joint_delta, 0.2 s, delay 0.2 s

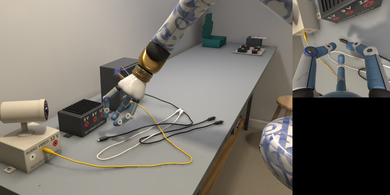R joints -22 48 -27 98 -95 -39 -107, 654 111 76, 42 38 -82, -60 -56 -57, 28, tips 0 -22 147, 19 11 147, -19 11 147. Torso joints 539. Base. Camera 187 771 455, 44 -82 -36, -88 -47 1

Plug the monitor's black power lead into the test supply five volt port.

R558576513385412380433501t500500500i500500500m499500500 B500500500
